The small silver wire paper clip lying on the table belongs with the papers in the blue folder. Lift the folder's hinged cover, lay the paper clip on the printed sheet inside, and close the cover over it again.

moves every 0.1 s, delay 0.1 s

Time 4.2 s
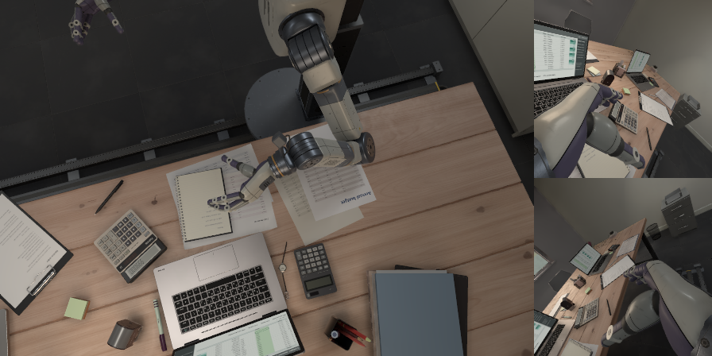C575 R385715412523532408403500476096t515488623i521606624m504606625r487607622l472604602e425742529 L469720309409536522524500597096t515512623i521394624m504394625r487393622l472396602e568767346

hold
B500500502
B500500507
B500500514
B500500521
B500500528
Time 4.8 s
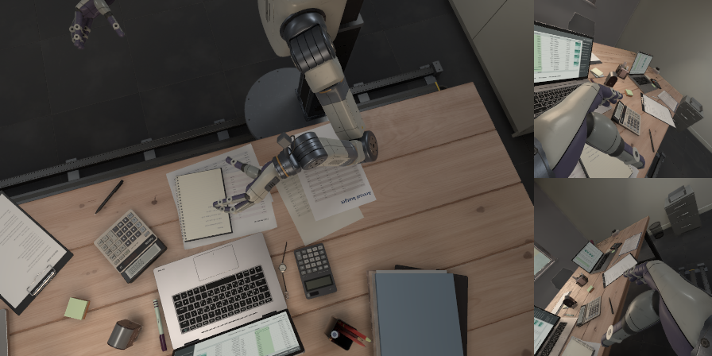C575 R386715407526532409404500472096t515488623i521606624m504606625r487607622l472604602e422742525 L474719307408536519520500598096t515512623i521394624m504394625r487393622l472396602e572767348

B500500535
B500500541
B500500547
B500500552
B501500558
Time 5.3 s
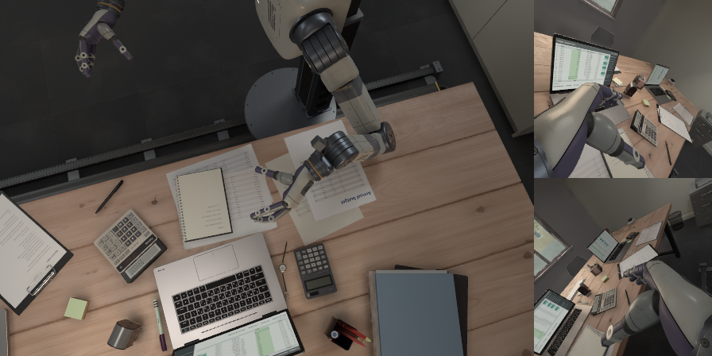C575 R396715384541532415410500457096t515488623i521606624m504606625r487607622l472604602e411742506 L499719300407536503504500600096t515512623i521394624m504394625r487393622l472396602e588767356

B501500562
B500500567
B500500571
B500500574
B500500577
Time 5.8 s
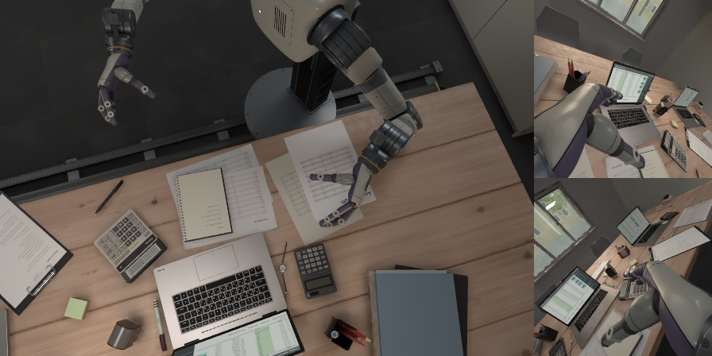C575 R417715351562532428424500435096t515488623i521606624m504606625r487607622l472604602e401742474 L539719297409536479478500598096t515512623i521394624m504394625r487393622l472396602e611767374

B500500581
B501499582
B501499582
B500500583
B500500582
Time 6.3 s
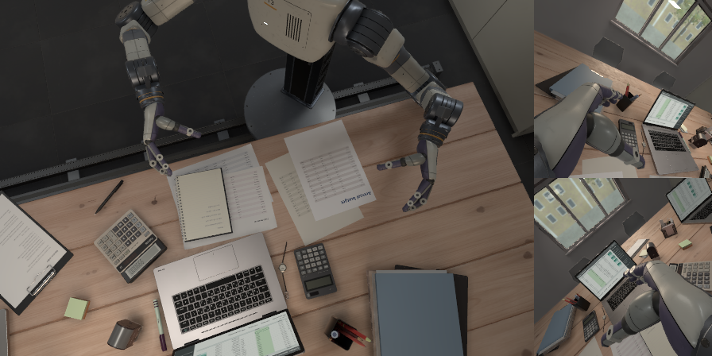C575 R454715321581532451448500414096t515488623i521606624m504606625r487607622l472604602e400742433 L586719308420536452448500586096t515512623i521394624m504394625r487393622l472396602e630767404

B500500581
B500500581
B500500580
B501499577
B501499573
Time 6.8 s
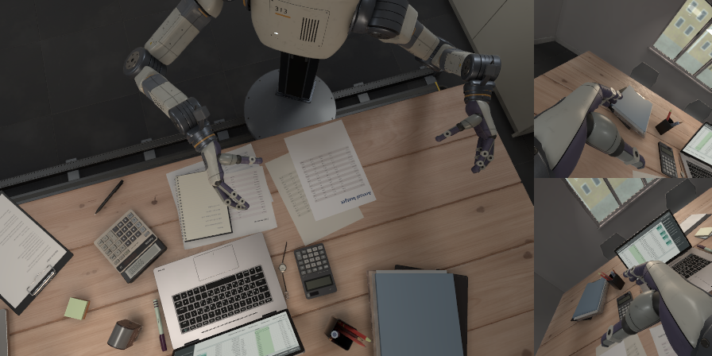C575 R497715305592532478477500403096t515488623i521606624m504606625r487607622l472604602e412742395 L627720332438536430425500566096t515512623i521394624m504394625r487393622l472396602e640767437

B500500570
B500500565
B500500562
B500500557
B500500552
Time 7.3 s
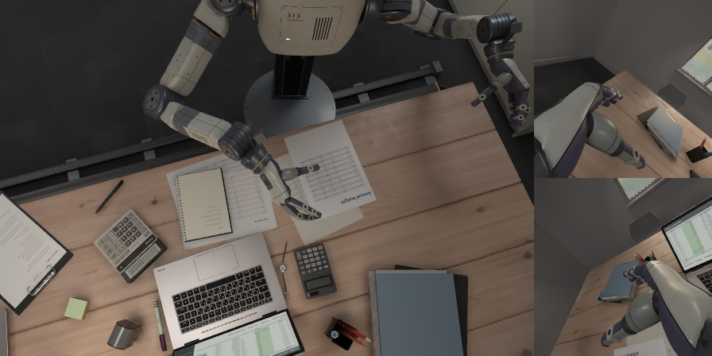C575 R534715301595532501501500400096t515488623i521606624m504606625r487607622l472604602e429742368 L653720360458536417411500546096t515512623i521394624m504394625r487393622l472396602e640767464

B500500545
B500500540
B500500534
B500500526
B500500519
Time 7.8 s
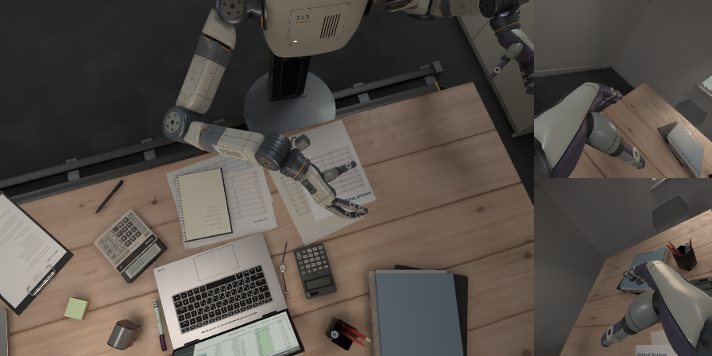C575 R555715304594532515515500401096t515488623i521606624m504606625r487607622l472604602e442742354 L665720379470536412405500532096t515512623i521394624m504394625r487393622l472396602e637767480

B500500513
hold
hold
hold
hold
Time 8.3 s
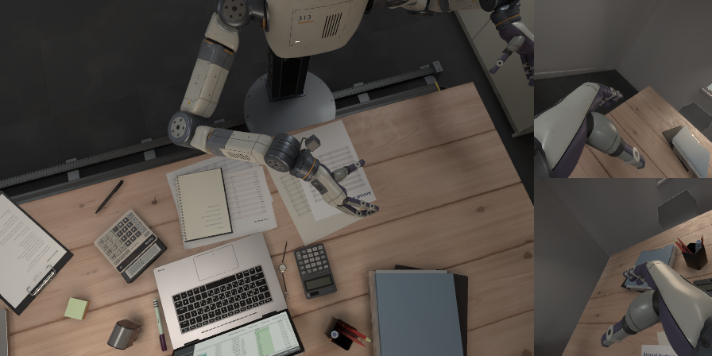C575 R558715304593532517518500402096t515488623i521606624m504606625r487607622l472604602e444742352 L666720382472536411405500530096t515512623i521394624m504394625r487393622l472396602e637767483

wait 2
R500504500e500504500 L500504500e500504500
R500511500e500511500 L500511500e500511500
R500519500e500518500 L500519500e499518500
R500524500e499522501 L500524500e497522501
R500527500e499524502 L500526500e496524501
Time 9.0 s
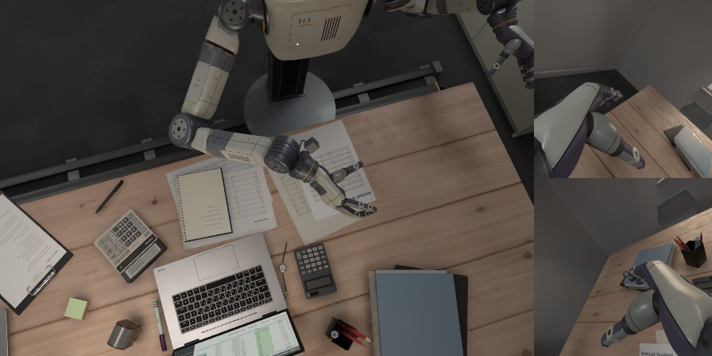C575 R558721304593532517518500402096t515488623i521606624m504606625r487607622l472604602e444749353 L667726382472536411405500530096t515512623i521394624m504394625r487393622l472396602e636774483

R500523500e500522501 L500523500e498522500
R500520500e500520500 L500521500e500520500
R500519500e500519499 L500519500e501519500
R500515500e501518498 L500515500e505517499
R500507500e502511498 Le506510498
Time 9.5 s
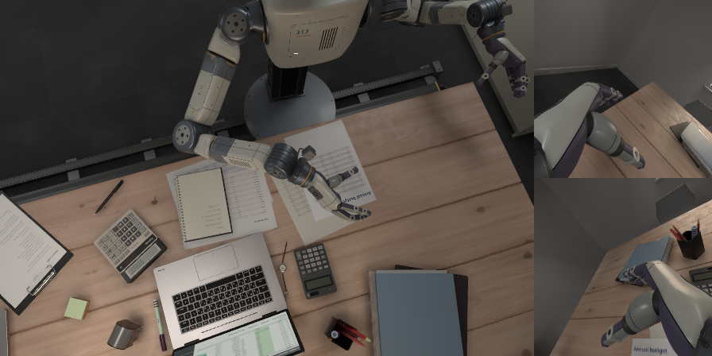C575 R558733304593532517518500402096t515488623i521606624m504606625r487607622l472604602e444760353 L667738382472536411405500530096t515512623i521394624m504394625r487393622l472396602e636785483

hold
R500499500
hold
hold
hold
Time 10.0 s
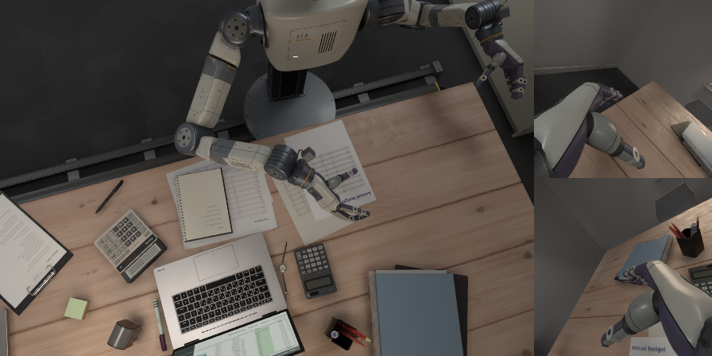C575 R558734304593532517518500402096t515488623i521606624m504606625r487607622l472604602e444761352 L667738382472536411405500530096t515512623i521394624m504394625r487393622l472396602e637785483

Ri499500500m500495500r500499500
Ri497500500m500471496r500482501l500495503
Ri495500500m501446477r501452490l503467506
Ri495500500m502447460r502437461l507440489
Rm502468455r502455449l507442460
Rl502469454
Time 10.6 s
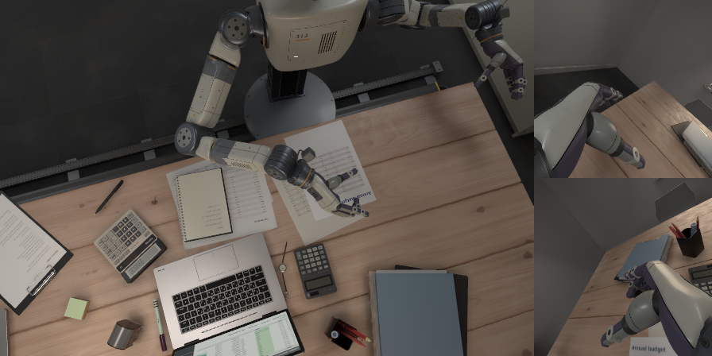C575 R558734304593532517518500402074t515488623i516605624m505549595r489547599l477556602e444761352 L667738382472536411405500530096t515512623i521394624m504394625r487393622l472396602e636785483

Rm500499489r501498480l501494469
Rm500499496l501501491
Rr500500495l501501496
Rr500500498l501500498
Rl500500498
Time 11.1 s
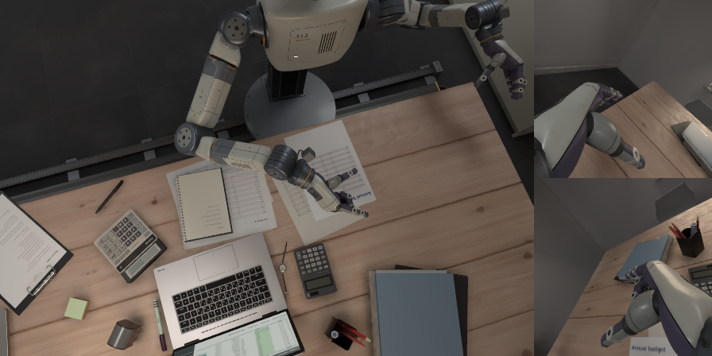C575 R558734304593532517518500402072t515488623i515605624m506543574r490540567l479539561e444761352 L667738382472536411405500530096t515512623i521394624m504394625r487393622l472396602e636785483

Rl500500499 Li499500500m500505500r500501500
Li497500500m500529496r500518501l500505503
Li496500500m501554477r501547490l503533506
Li495500500m502553460r502563461l507560489
Lm502532455r502545449l507558460
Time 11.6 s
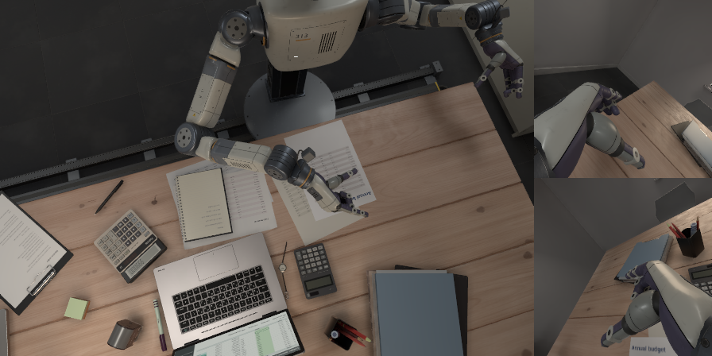C575 R558734304593532517518500402072t515488623i515605624m506543574r490540567l479539560e444761352 L667738382472536411405500530077t515512623i517395624m505446604r488441610l476430608e636785483

Lr501519457l502531454
Lm500501489l501506469
Lm500501496r501500493l501499491
Ll501500498
Ll501500498
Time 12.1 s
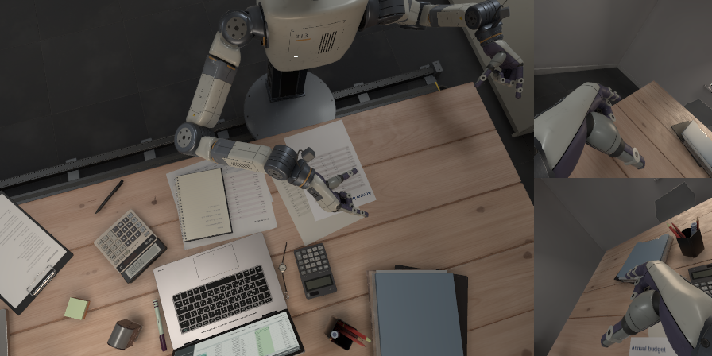C575 R558734304593532517518500402072t515488623i515605624m506543574r490540567l479539560e444761352 L667738382472536411405500530072t515512623i515395624m506457575r490460567l479462562e636785483

Lr500500499
R496502498501501501500t500511501i500484500 L499501496t500489501i500516500
R489506494502504503500t500512501i500483498 L498501489501501498500t500488501i500517498
R480510489503508505500t500513501i500485495 L497502480503501497500t500487501i500515495
R473514485504511506500t500509497i501486483 L497503473504501496500t500491497i501514483
R468517482505512508500t500511491i501488486 L496503468504501495500t500489491i501512486
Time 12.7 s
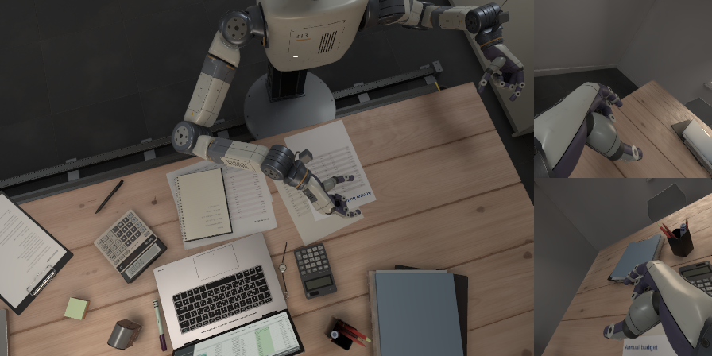C575 R552737301593537510509504401049t515501624i515586621m506543574r490540567l479539560e440760354 L666739375472539412405502531049t515499624i515414621m506457574r490460566l479461560e642782480

R465519481506513509500t501513483i501490490 L494503463505502494500t501487483i501510490
R464519480506514509500t500510485i501491497 L494503460506502494500t501490485
R464519480506514509500t501511490i501494499 L494504459506502494500t501489490i501505499
R462519482506514510500t501510497i501495500 L493504459505502494500t499499500i501503499l500500499
R460517485506514510500t501511499i500496500 L491504459505502494500t500493499i502510497m500500498r500500498l500500498
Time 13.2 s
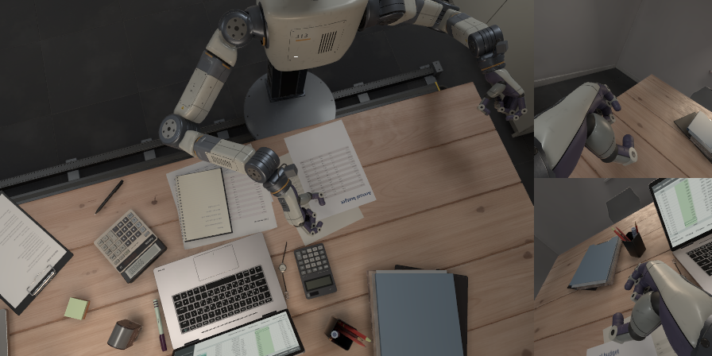C575 R533748290586551492483515403023t516519607i517570607m506543574r490540567l479539560e431757358 L662742355474550418407509536024t517481607i517428608m506457574r490460566l479461560e658769469

R457516489506515509500t500501499i501496499m500500499r500500499l500500499 L487503461505501494500t500496499i500501500m500499500r499500500l500500499
R455516492506515509500t500499500i500498500m500501500l501500500 L482503464505501494500t500499498m500500501
R461513495505512508500t500501500i500499500 L481503471504502495500t500500499i499499501m500500501r500500501
R472509497504508506500m500500501 L485503480503501497500t500499500i499499501
R481506498503506504500t500503500 L489503487502501498500e508467487
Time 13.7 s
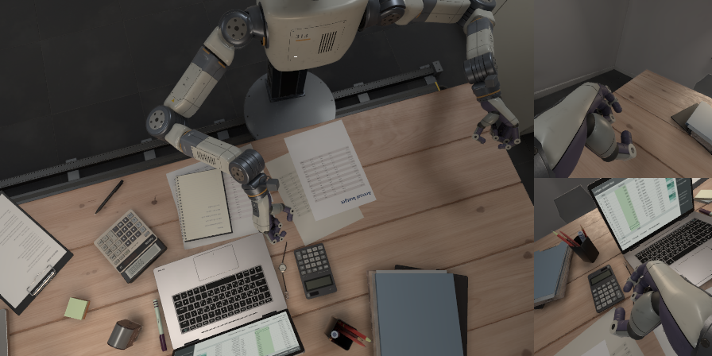C575 R510756284573565478457519412015t517525607i517567608m506544574r490540566l479539559e423753363 L654744336477560423410516540020t516479606i517431607m506457574r490460566l479461559e670743458

R484505497503505504500t500506498i501493498m500500499r500500499l500500499 L490502489502501498500i500499500e505484487
R484506497502505504500t501502500i500499500m501500500r500500501l499500500 L491502490e500508482
R479507497503506504500t501500500m500500501 L488502487502500498500e497528474
R468510498504510506500m500500501r500500501l500500501 L480504479504501496500
R459512498505513508500t500499500 L473503471505502495500
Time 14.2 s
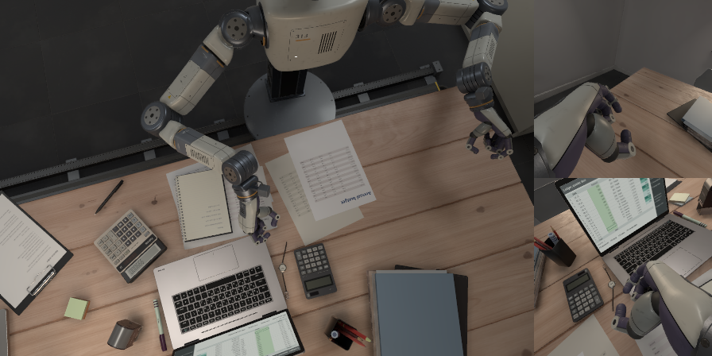C575 R499760283565571474445521419011t518528606i518565607m507543574r490540566l478539559e420751365 L649745330479563425410518541019t516477607i517430607m506457574r490460566l479461559e669750444

R454512501506514509500i500501500 L470503468505502495500
R452509504506514509500 L469503469504502495500
R453506508506514509500 L470504471504502495500
R454506510506514509500 L470504472505502494500
R454506510507514509500 L467504474506502493500
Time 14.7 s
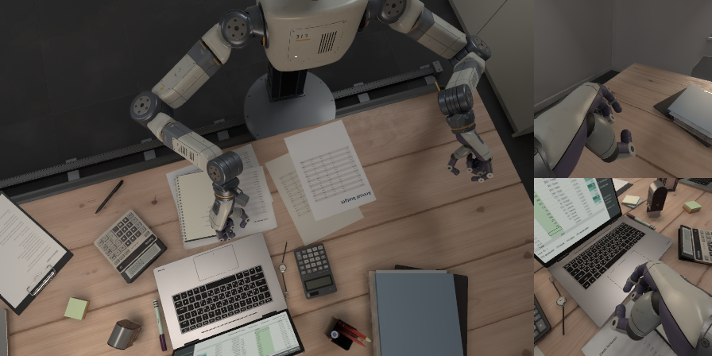C575 R473766285545584468423517438012t518528606i518566607m506543575r490540566l479539560e412746371 L633747314483572432414522546019t516477607i517430607m506457574r490460566l479461559e660760416

R453507510507514509500 L464504477506502493500
R454506511506513509500 L463505481506502493500
R454504514506514510500 L462505482506502493500e483488465
R456502517506514510500 L463505483506502493500e487478468
R458501521506514509500 L463505484506503493500e485474468
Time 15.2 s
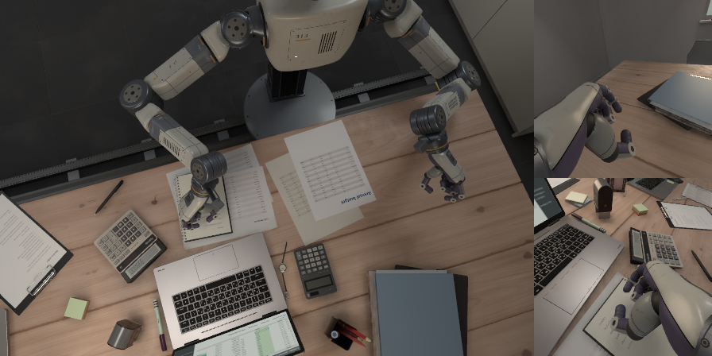C575 R447769292521593470408509462012t518528606i518566607m506543575r490540566l479539560e406742378 L613750303491581442419528552019t516477607i517430607m506457574r490460566l479461559e649755395

R459501523506514509500 L462506485507503493500e483474469
R458500524507514509500 L462505485508503492500e481470469
R459500523507514509500 L465505488508503491500e479469471
R461502522506514508500 L467505490508503491500e480470475
R467509519505511506500 L471505492507503492500e480475479
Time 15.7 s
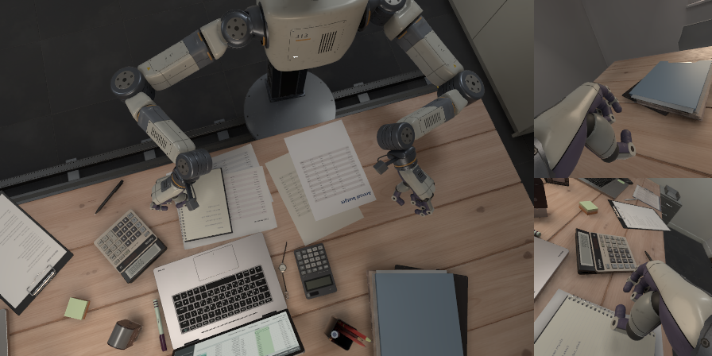C575 R424769305499598478401496488012t518528606i518566607m506543575r490540566l479539560e401737385 L594753296501589454427533560019t516477607i517430607m506457574r490460566l479461559e639740379

R474515514504508502500 L476503494506502493500e483477484
R484521508503504498500 L480503495506502494500e483479486
R493523503502501495500 L483502495505502496500e487481490
R498520501501500495500 L487502496504502497500e487485491
R499514500500500496500 L491502497502501497500e491489494
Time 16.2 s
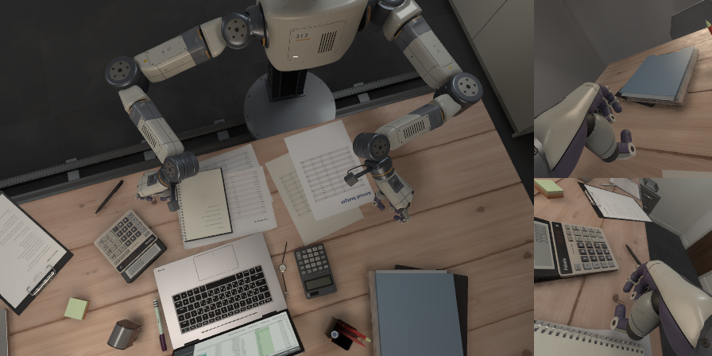C575 R414779310498599485400498497012t518528606i518566607m506543575r490540566l479539560e399736390 L582755293510592463433534567019t516477607i517430607m506457574r490460566l479461559e630730372

L495501499
R500502500
hold
hold
R496505503500499500500t500502500
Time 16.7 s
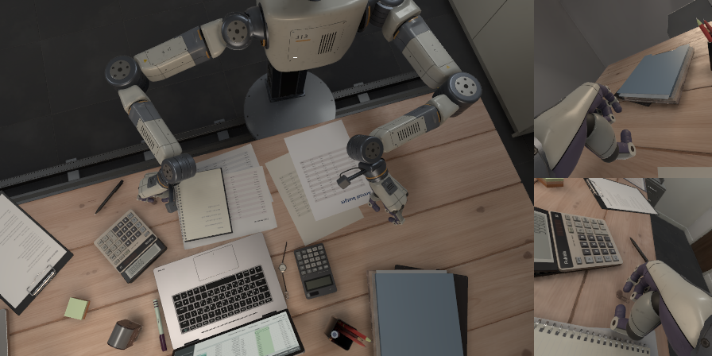C575 R414782310501599484400500497012t518528606i518566607m506543575r490540566l479539560e399736391 L581756292511593464434534567019t516477607i517430607m506457574r490460566l479461559e629728371

R492511506500498499500t500505499i501495499m500500499r500500499l500500499
R490514506t500504500i500496500m500500499l501500500
R491514505500499500500t500505498i501495498m500500499l500500499
R495513503t500501501i500499501m500500501l501500500 L501500500501500500500
R498510502t500503499i501495499m500500499l500500499
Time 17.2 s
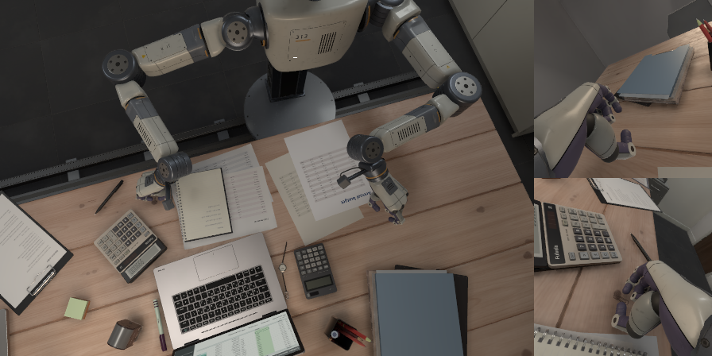C575 R410788313501599485400501495005t518533605i518562606m506543573r490540566l479539559e397734395 L581756292511593464435534567019t516477607i517430607m506457574r490460566l479461559e629728371

R500506501t500498501i500501501m500500501l500500501
R500502500
Rt500498501i499503501
hold
Rt500499501
